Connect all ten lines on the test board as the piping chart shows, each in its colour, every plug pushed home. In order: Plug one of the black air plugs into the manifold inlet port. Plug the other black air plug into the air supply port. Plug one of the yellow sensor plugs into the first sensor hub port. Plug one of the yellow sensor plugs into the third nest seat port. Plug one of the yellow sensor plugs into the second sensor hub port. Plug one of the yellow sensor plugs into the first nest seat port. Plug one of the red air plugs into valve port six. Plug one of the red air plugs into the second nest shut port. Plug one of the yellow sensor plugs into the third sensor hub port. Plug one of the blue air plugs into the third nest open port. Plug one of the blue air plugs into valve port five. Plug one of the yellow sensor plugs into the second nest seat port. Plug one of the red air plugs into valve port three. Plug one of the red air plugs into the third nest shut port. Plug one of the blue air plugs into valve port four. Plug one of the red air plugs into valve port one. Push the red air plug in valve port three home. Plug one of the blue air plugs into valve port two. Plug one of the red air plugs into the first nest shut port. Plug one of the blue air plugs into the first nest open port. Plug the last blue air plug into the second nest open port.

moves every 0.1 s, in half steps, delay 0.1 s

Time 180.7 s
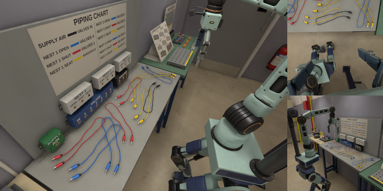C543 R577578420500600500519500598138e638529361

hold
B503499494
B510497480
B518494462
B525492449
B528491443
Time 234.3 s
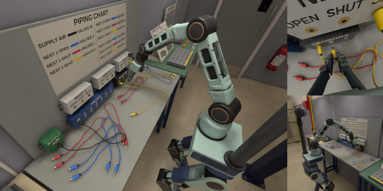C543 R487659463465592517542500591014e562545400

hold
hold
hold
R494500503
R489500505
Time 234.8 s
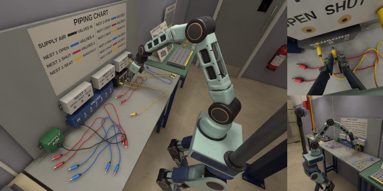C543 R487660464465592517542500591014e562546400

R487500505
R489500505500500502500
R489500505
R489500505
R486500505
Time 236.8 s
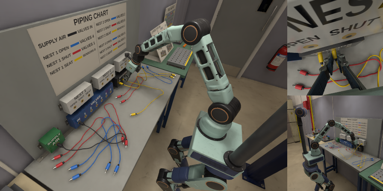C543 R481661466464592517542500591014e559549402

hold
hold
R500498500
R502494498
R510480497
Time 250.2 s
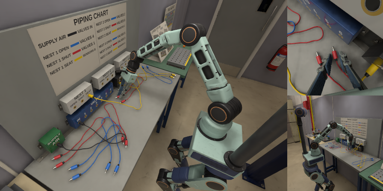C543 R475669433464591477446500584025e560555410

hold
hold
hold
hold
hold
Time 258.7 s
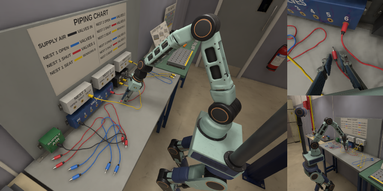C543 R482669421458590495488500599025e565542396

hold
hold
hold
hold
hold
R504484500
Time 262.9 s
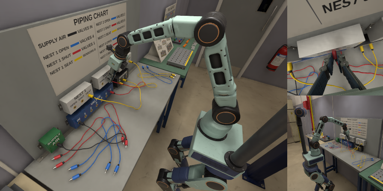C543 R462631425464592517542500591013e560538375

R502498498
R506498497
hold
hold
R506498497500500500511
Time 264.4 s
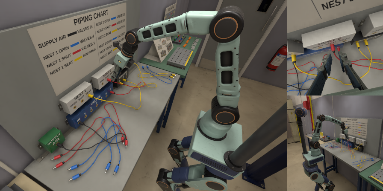C543 R472623422461590519543500590025e572531371

R591492519500544500500
R597496533502556500500
R598502543502566500500
R592506549502568500500
R587512556502570498500
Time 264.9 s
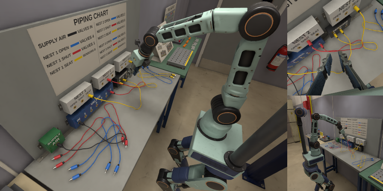C543 R497620428471589534578501563025e589526364

R583514560502572498500
R579518562502572498500
R576518565504574498500
R570520565504572498500
R566522564504574498500
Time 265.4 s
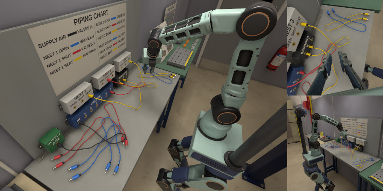C543 R518624442496589546600501507025e586527366

R564522564504574498500
R564524566504572498500
R562526566504570498500
R562526568502572498500
R560528570502572498500
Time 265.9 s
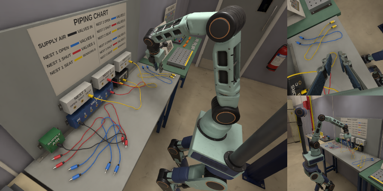C543 R538631462531587537577501436025e568533375

R558530570502568496500
R559532574502568496500
R559536576502568498500
R559538576502566498500
R557540576502564496500
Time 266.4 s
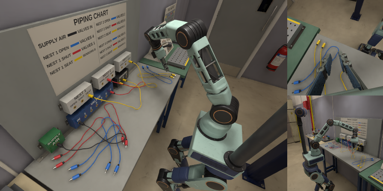C543 R555640482550586509519500402025e551552398

R550540569502556498500
R543538560502548498500
R534532547500536498500
R523528534500524500500
R518524526502514500500
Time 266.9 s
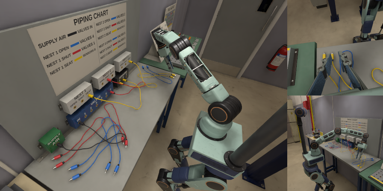C543 R568650499550585483468500405025e555579427

R514524521502506500500
R509522515
R503518508
R502510502
hold
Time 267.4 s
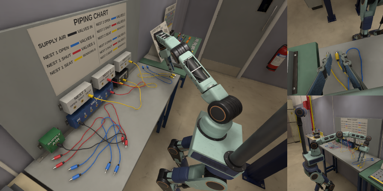C543 R571656504549585480462500408025e559588433

hold
hold
R500518498500504500500
R500538496500508500500
R500544498500508500500
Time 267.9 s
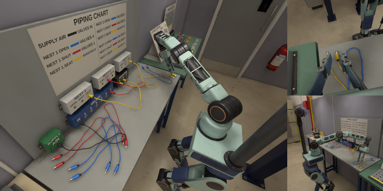C543 R572658504549585480461501408025e559588433

R500540500
R502532500500502500500
R502524498
R500516500
R500510500
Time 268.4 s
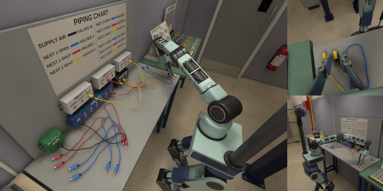C543 R572668503548585478457500410025e559593435

R500506502
R500502500
hold
hold
R500502500500500502490
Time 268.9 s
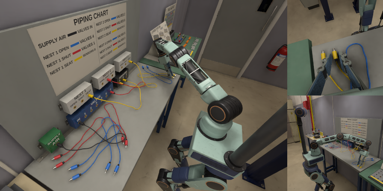C543 R572669503548585478457501410025e559594435

R500502500500500502490
R500502500500500500490
R500500500500500500483
hold
hold
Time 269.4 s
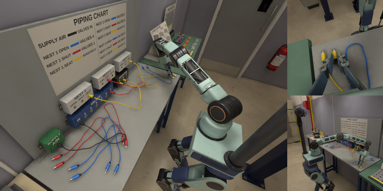C543 R572669504547585478457500410014e559593435

hold
hold
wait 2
R500486500
R498468498
R489448491
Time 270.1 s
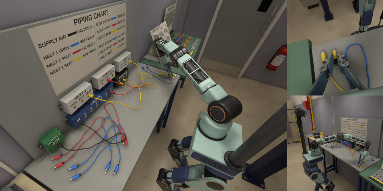C543 R572668504547585478457500410013e559593435

R480434480500496498500
R469432469500482498500
R460434460500466500500
R452432451500452500500
R447428447500442498500
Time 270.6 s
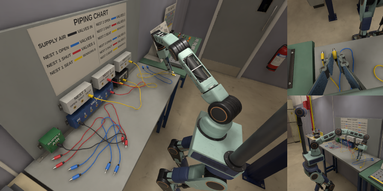C543 R565652497550585485470501405013e553577424

R443430444500436498500
R443434446498434498500
R445436449498430500500
R446442453498430500500
R446448453500428500500
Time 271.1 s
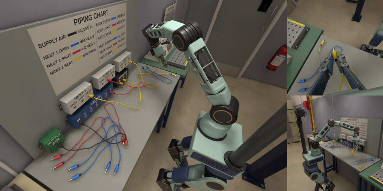C543 R551635484551585514524501403013e551550394

R446454455500428500500
R446458459498426500500
R445464463498424500500
R445476467500426500500
R443486468500424500500
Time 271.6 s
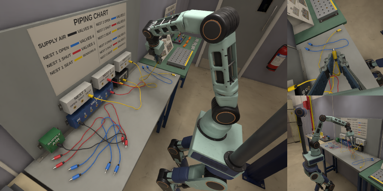C543 R535621471527585546586501449013e568533374

R442500476498422500500
R443512485498422500500
R444528493500424502500
R446540499500424502500
R453548506498432502500
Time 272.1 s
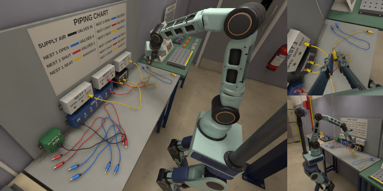C543 R519622465489584553598500520013e582528370

R457554510498438502500
R458560514500440502500
R456568518500440502500
R454572522500444502500
R458568520500454502500
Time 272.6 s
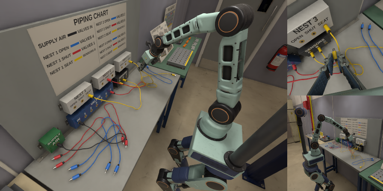C543 R506637468461585537568499573013e580532385

R462560517498464504500
R469552513498476502500
R475546514500484502500
R475542512
R479538510
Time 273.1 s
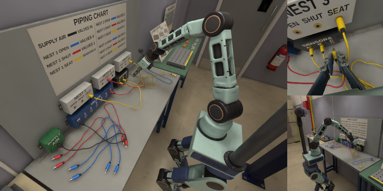C543 R497652472452584524544500590013e579542406

R481530508
R489518505500500500500
hold
hold
hold
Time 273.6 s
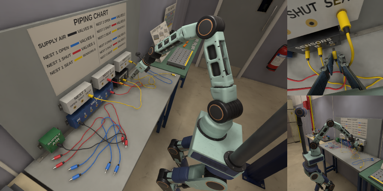C543 R492660475451584523542500591013e576546411

hold
R494502503
R487502505
R487502505
R489500505
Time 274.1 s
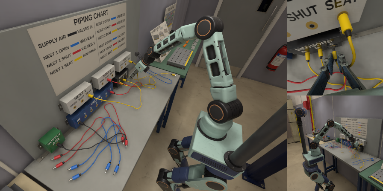C543 R491660475451584523542500591013e575547411

R489500505
R489500505
R485500507
R483498510
R479500512
